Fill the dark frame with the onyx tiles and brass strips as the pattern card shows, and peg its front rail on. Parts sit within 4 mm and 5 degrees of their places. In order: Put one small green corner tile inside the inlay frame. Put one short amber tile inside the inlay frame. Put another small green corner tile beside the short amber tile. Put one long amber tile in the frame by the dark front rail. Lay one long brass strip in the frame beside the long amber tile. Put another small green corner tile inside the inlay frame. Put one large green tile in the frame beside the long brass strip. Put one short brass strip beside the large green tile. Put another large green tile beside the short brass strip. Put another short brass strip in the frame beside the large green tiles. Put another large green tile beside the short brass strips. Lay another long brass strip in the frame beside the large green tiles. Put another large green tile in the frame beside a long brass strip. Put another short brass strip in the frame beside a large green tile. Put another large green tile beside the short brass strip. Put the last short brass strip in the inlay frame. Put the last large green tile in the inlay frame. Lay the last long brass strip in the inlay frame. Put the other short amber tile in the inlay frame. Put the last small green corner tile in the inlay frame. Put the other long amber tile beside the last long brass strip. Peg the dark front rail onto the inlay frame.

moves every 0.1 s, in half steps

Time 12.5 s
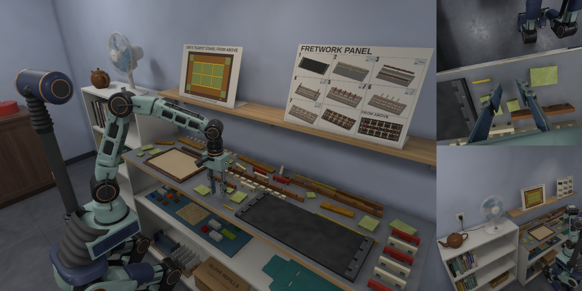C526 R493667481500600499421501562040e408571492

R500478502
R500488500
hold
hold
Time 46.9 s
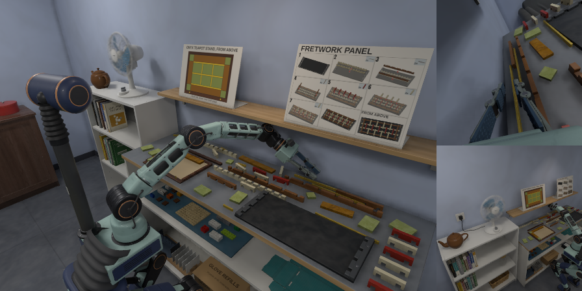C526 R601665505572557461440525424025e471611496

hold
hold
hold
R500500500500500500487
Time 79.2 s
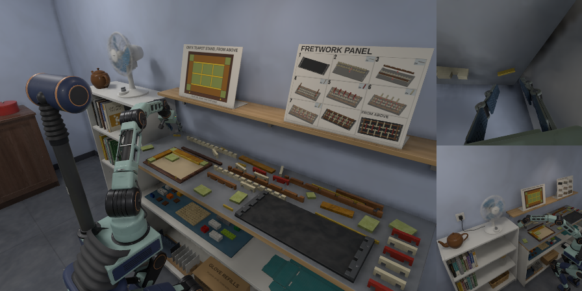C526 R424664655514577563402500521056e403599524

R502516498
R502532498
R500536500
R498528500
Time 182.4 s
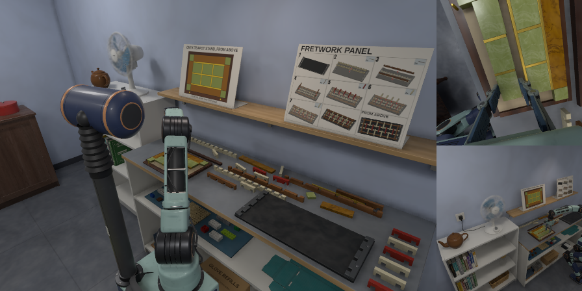C526 R444671541501600500569500573049e461585455

R500502500500500500507
hold
R500500500
R500490500
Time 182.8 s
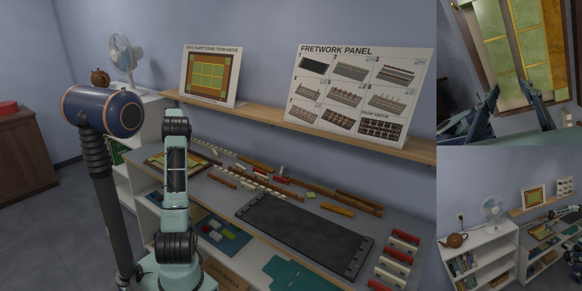C526 R444671541501600500569500573056e461585456

R500472500
R513460497498492498500
R535462489493478492500
R559470480488466489460
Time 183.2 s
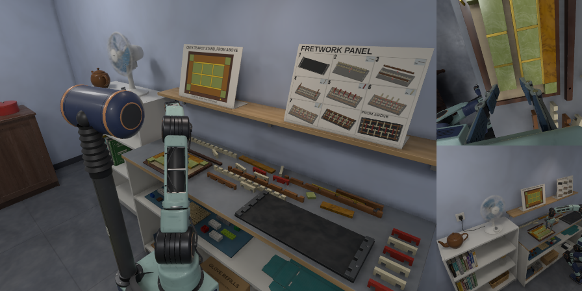C526 R449663539504600497560500580056e461584454

R577476473482456486460
R586480471481452486460
R588488471476450487465
R588492471474452488500
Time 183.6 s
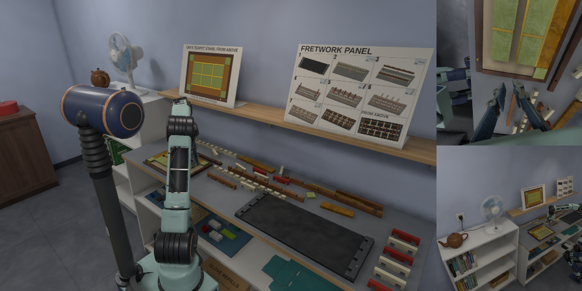C526 R468659533517598486528509596014e465584455

R590496472473450490500
R588494471473452490500
R588492469471452492500
R586492471469452493500
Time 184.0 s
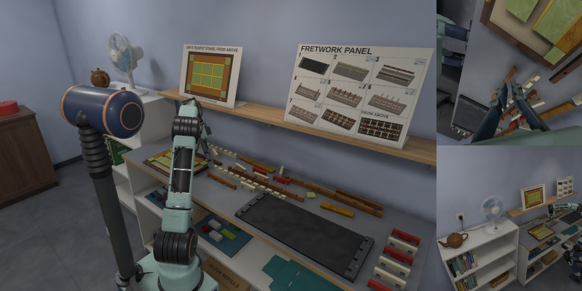C526 R487658526529592474492529595012e470585456

R588492471466454495500
R586494471464456497500e527512510
R586494471464456497500e529510506
R588494471464456498500e525510505
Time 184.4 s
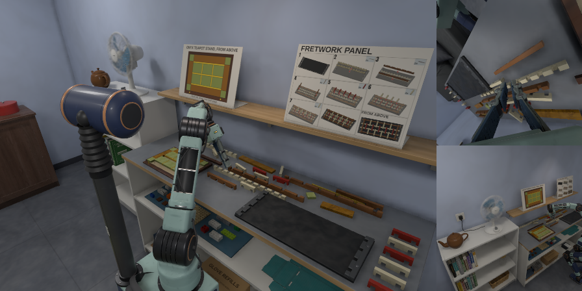C526 R506656519541583463463553576012e475587457

R588496469461458500500
R586496471461462502500
R586496469461462502500
R587496465459462502500
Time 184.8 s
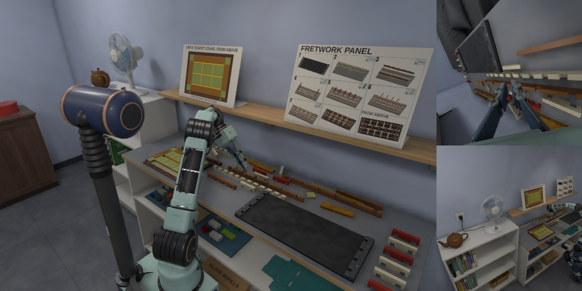C526 R526655512552572454443569543012e480589458

R582496462459462502500
R580498462459462502500
R582498460456464503500
R582500462456468505500
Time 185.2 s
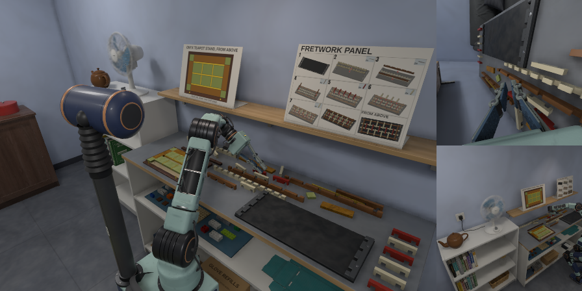C526 R544655504563558449434575503012e484589456

R585502465456470507500
R591504468453472511500
R596506473452476514500
R599508478454478517500
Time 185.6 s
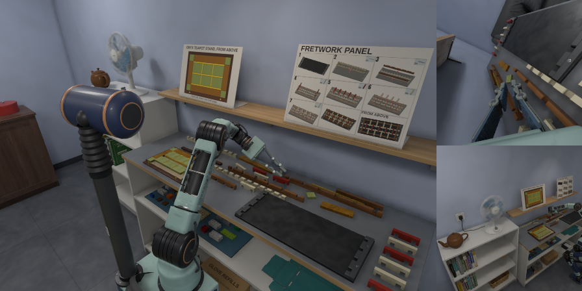C526 R564656497569546444430562464012e491592456

R600508480455480521500
R603510479456482525500e553540509
R606514481457484528500e557548510
R606514481459484528500
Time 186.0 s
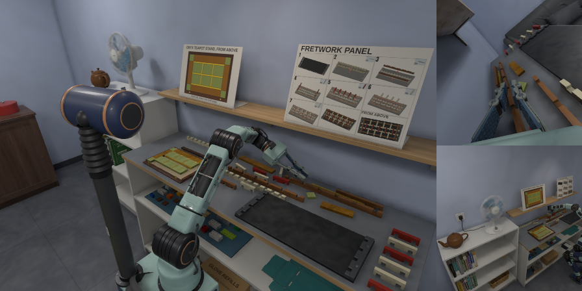C526 R587659492567540438426530440012e502601459

R604516483463482531500
R601520485473484533500
R588522488487488532500
R567520494501492527500
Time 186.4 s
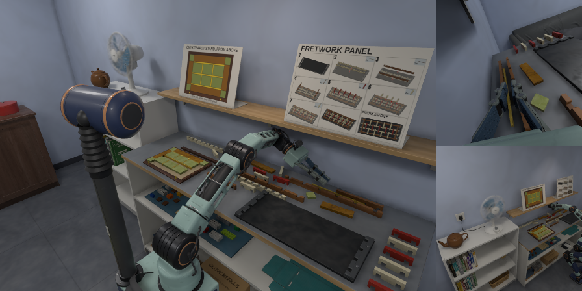C526 R606663488563545437428503430012e513613460

R546514497506494522500
R527510499505496513500
R510504502503498505500
R502502502
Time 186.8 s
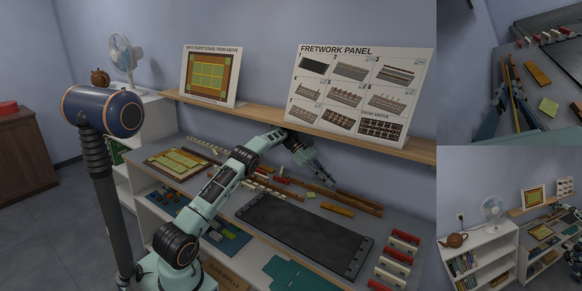C526 R612665487559554440430497429012e518619459

hold
hold
R499504506
R498510510
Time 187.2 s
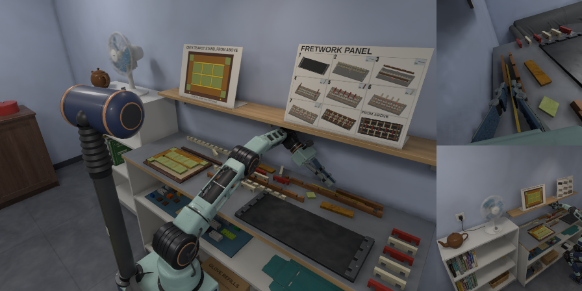C526 R612666488559554440430498429012e518619459

R498516508
R500520502
R500522500
R500524500
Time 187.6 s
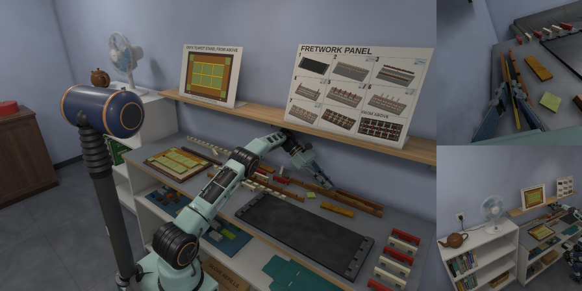C526 R612670489560553440430498429012e518621460

R500518498
R500512498
R500506500
hold
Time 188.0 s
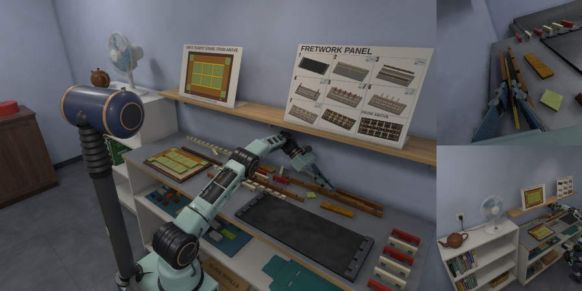C526 R612672489559553440430498429012e518621460

R500502500
R500500500502500500488
hold
hold
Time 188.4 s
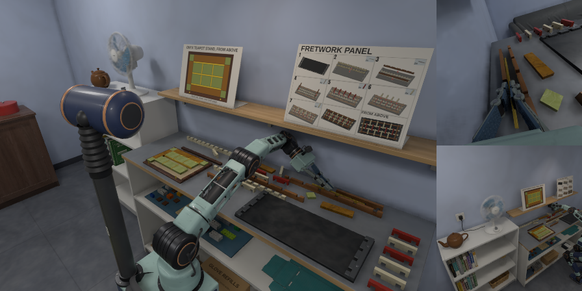C526 R612673489559554440430498429006e518621460

hold
hold
hold
R500494500
R500488500
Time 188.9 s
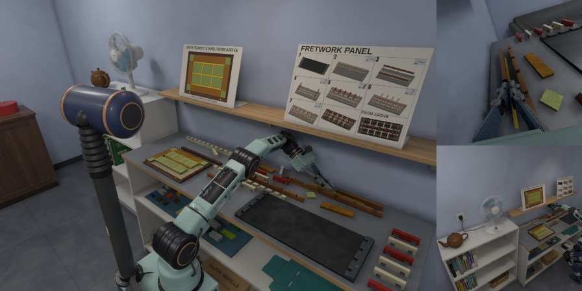C526 R612672489559554440430498429005e518621460

R498478498
R498472498
R495468495
R495474495498500500500
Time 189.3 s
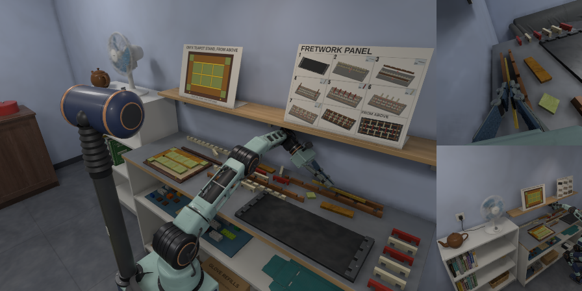C526 R611667488559554441430498429005e517618459

R497482495
hold
hold
hold
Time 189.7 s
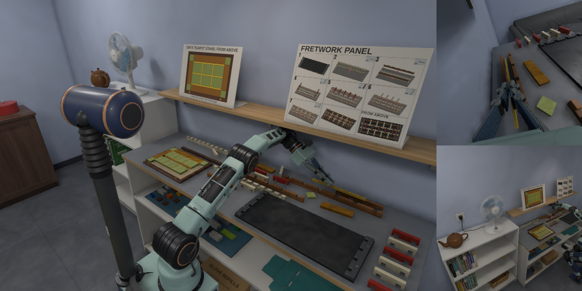C526 R611665488559554440430498429005e517617459

R482486500499502487500
R461474502499504473500
R434466502505506464500e457436489
R414470500514510462500
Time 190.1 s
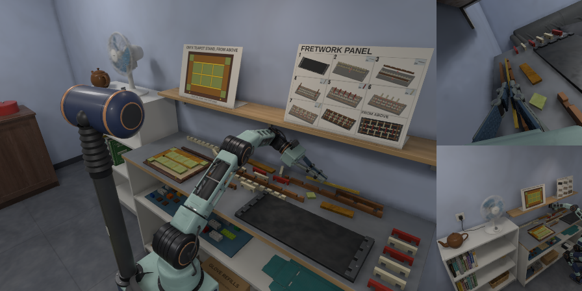C526 R603660488566544439429511430005e511608458

R396480501525512467500
R385492502534514472500
R383500504541516482500
R386502507543518489500
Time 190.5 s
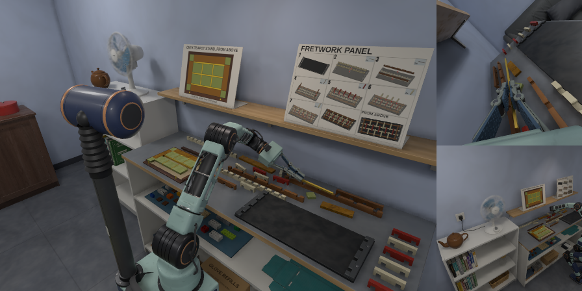C526 R576658489570544444429545446005e498593453

R392490508544520493500
R399474512544520497500
R403460516544522503500
R410454520542524507500
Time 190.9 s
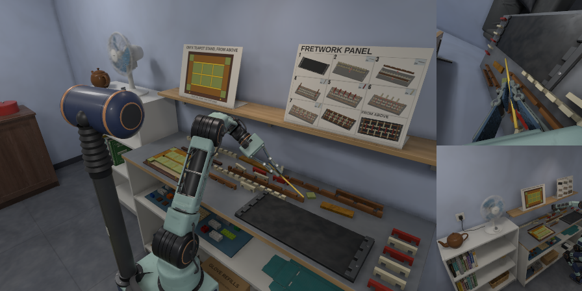C526 R555651492563560451424560475005e489583446

R415454525541528509500
R417454527540530513500
R422454531538532514500
R427456536536534516500
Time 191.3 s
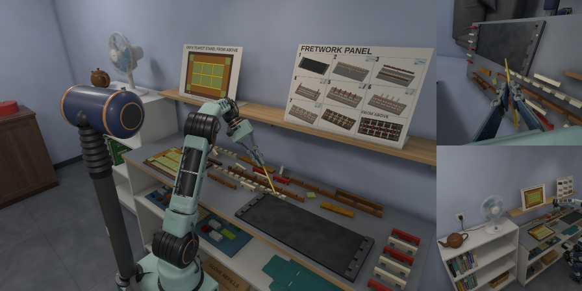C526 R537641499547578459418556512005e484578441

R430462541533536519500
R433468539532538521500
R431472539532540521500
R429474534530540521500e507500497
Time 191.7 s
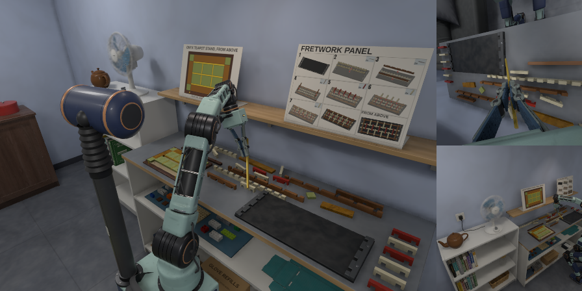C526 R522634507524592470420536548005e484579442

R428480530530542521500e505494487
R427484528530544521500
R423490527528544522500
R423494525526544524500
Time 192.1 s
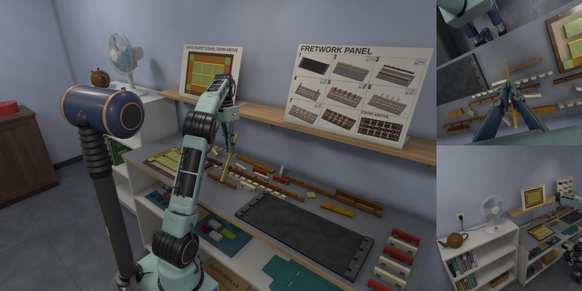C526 R505632513502599486438512577005e483576438

R423500525525546526500
R423504525523546527500
R423510527521544529500
R425514527519544528500
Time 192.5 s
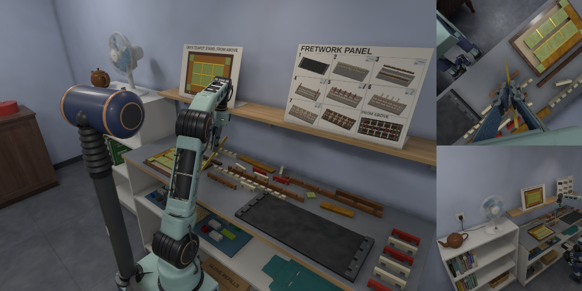C526 R489633518480598506469488594005e480572430

R423520527518544530500
R421524524516542532500
R421528526513542535500
R423530527511542535500
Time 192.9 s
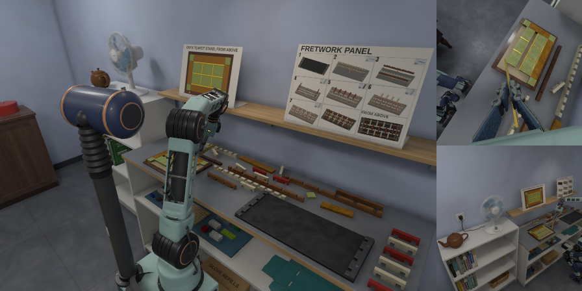C526 R471639524463589525505475597005e475568421

R421534526509540537500
R421536526509538537500
R423538527506536538500
R419540526504534542500
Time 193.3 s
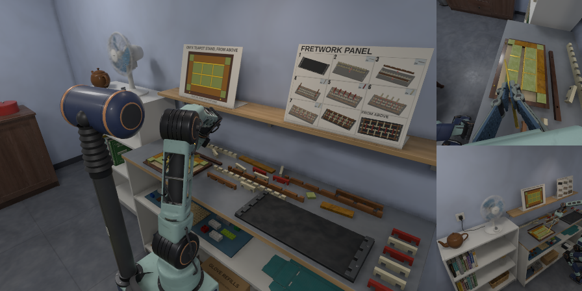C526 R454648529449575541539478589005e472567417

R419544528504532542500
R423546527502530539500
R430548524498526536500
R440548522497522532500
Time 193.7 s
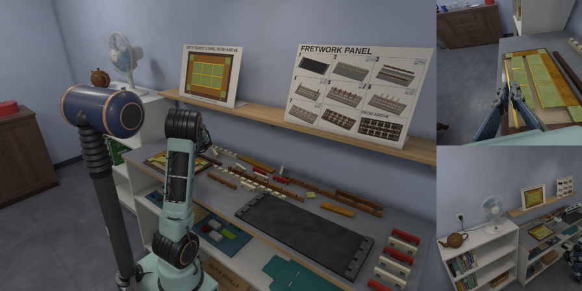C526 R437658535440559553562493578005e474568421

R454540517497518524500
R471526510499510514500
R485514505501504506500
hold
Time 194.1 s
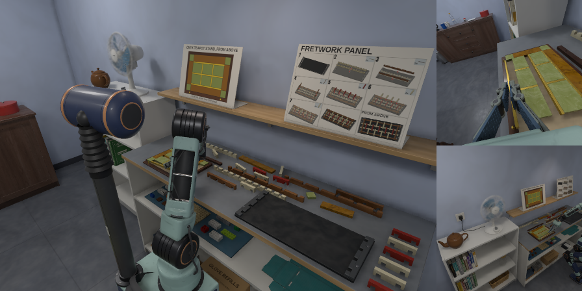C526 R431664536438554557568500574005e477570427

hold
hold
R502510502500502500500
R500520502
R498522502
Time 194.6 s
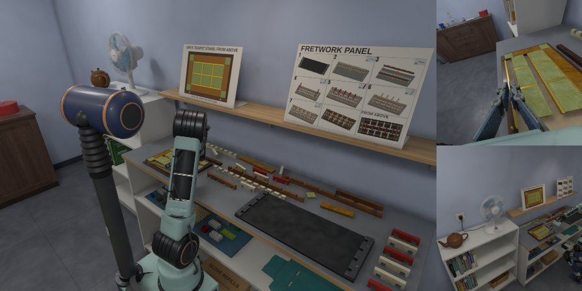C526 R431666537439554558568499573005e478571428

R497516504
R494510507e514506513
R490504510e510506510
R495504505
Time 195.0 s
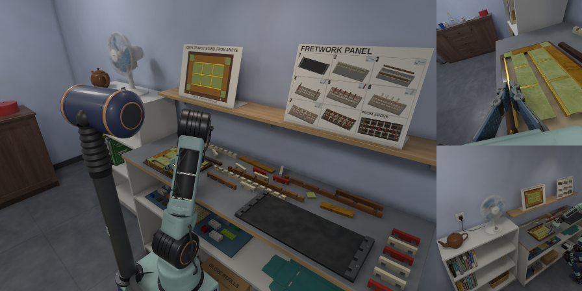C526 R430668538439554558568500573005e480572431

hold
hold
hold
R500502500500500500510
R500502500500500500507
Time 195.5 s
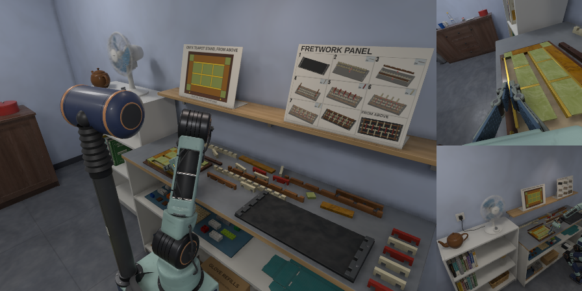C526 R430669538439554558568499573005e480573431

hold
hold
R500496500
R500488500
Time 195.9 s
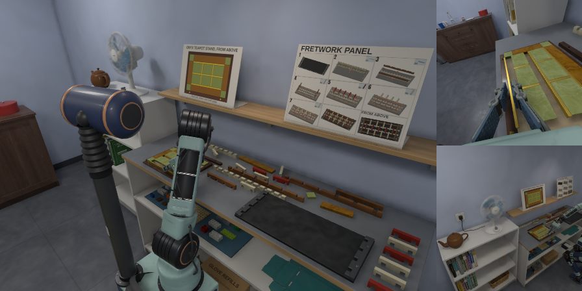C526 R430669538439554558568500573013e480572431

R496486499491500494487
R487490501480500479500e447486489
R483492505472500470500e427488495
R480494506468500467500e435496507
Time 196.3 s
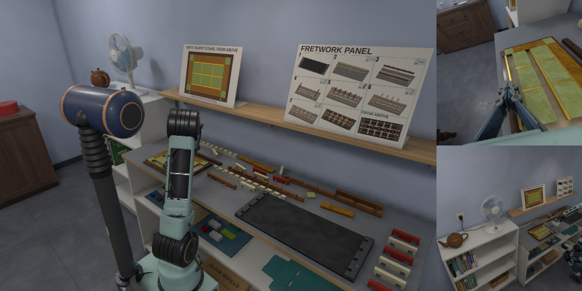C526 R428667538444565551568500574000e471570430

R482496506467502462500
R482500506465502460500
R480502506460500457500
R478506508457500454500
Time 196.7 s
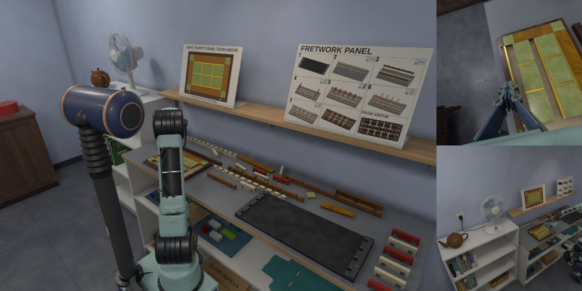C526 R423666540470592526567501574000e459574438

R476506509457502452500
R478508508460502455500
R485518503476502470500
R494528499
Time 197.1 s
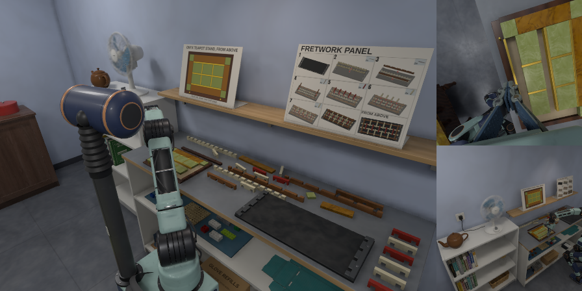C526 R419669542500600501568500573000e445588456

R504520501498500500500
R507512508
R510506512
R514502513
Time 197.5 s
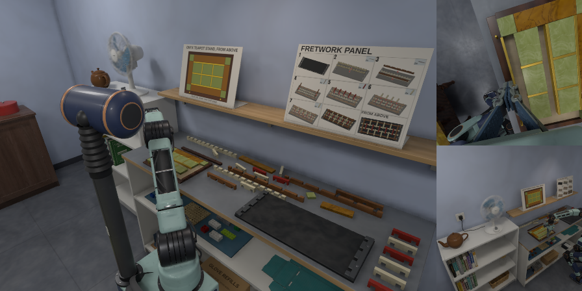C526 R420671542500600500569500573000e445589458

R515502515
R515502515
R513500515
R515500515
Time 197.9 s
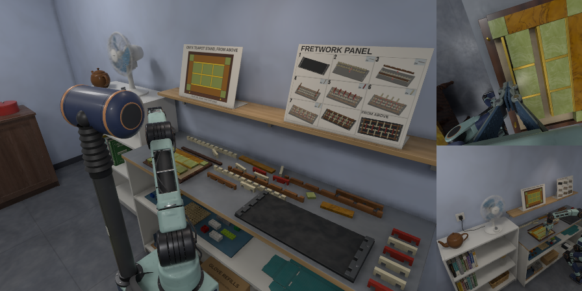C526 R423672546500600500568500573000e446591461

R515500515
R515500517
R510500512
R507500508
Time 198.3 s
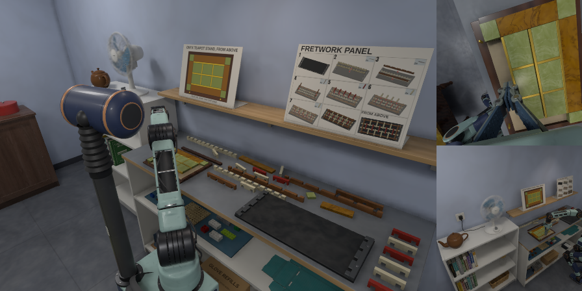C526 R426672549500600499568501573000e447594463

hold
hold
R498500498
R495496495
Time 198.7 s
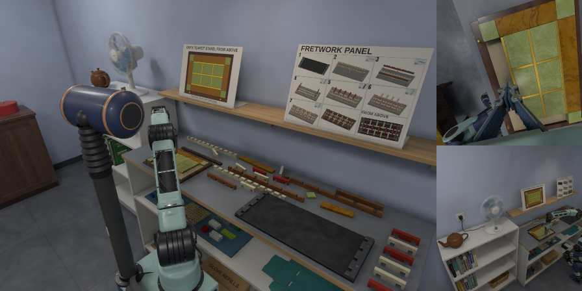C526 R426672549500600500568501573000e447594463

R495480495
R501466494500500500540
R528462485502506500540
R557468473502514498540
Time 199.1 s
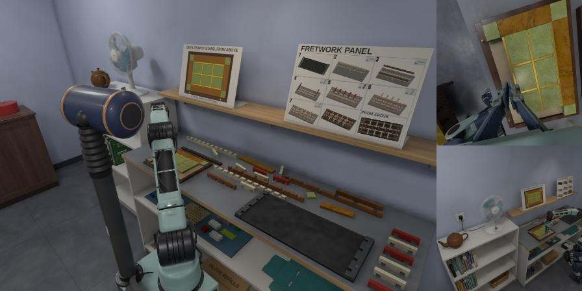C526 R428666547500600500570500572008e448590460

R584474460503518496540
R600480452505522497540
R609486447505524497540
R607494447505526497540
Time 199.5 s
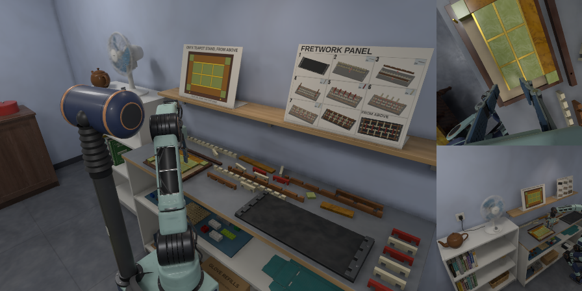C526 R449661537502600504580496559063e455579447

R607500447505526497540
R607500447505524497540
R607500449504524499533
R606500451504524499500
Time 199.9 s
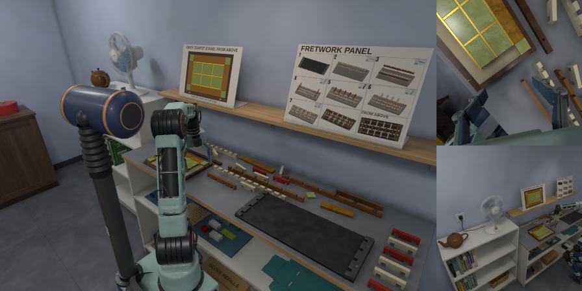C526 R473661525505600508590493543120e461571433

R607500449507524497500
R605500448507524497500
R607498447505524497500
R607500447504524499500
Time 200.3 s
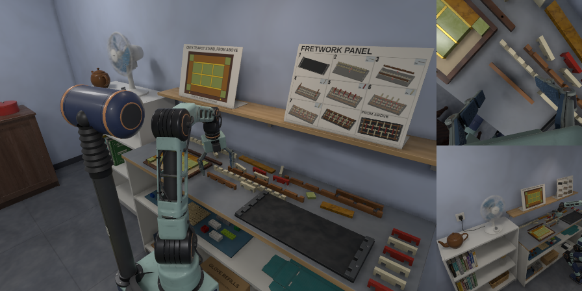C526 R497661514508599512596490525125e466568423

R607500449506524499500
R607500449506524499500
R607500449506524499500
R607500447506524499500
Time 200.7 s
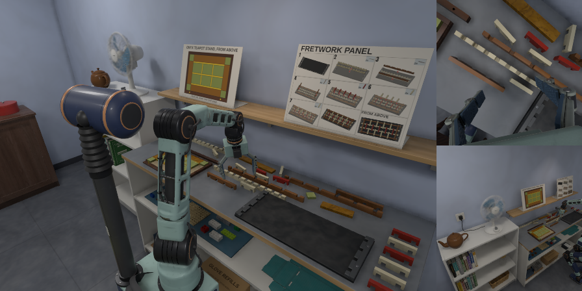C526 R520661502510598515599489506125e469567418

R607500447509524498500
R605500447509524498500
R603500446509524498500
R606500445511524498500
